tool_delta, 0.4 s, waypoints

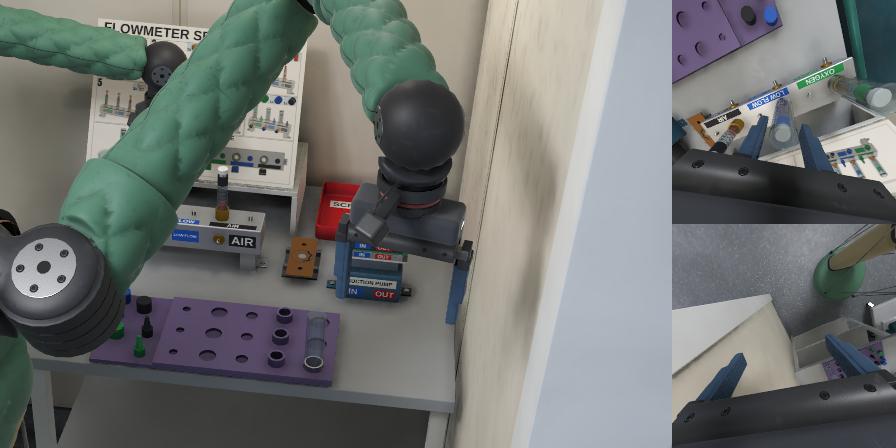R 114 707 959, 0 100 0, -96 0 28, 110. L -249 1072 1825, 0 100 0, -75 0 66, 44. Base. Camera 1272, 4 54 84, 100 -7 0

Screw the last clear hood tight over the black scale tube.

R501500500 L505465437500500470503
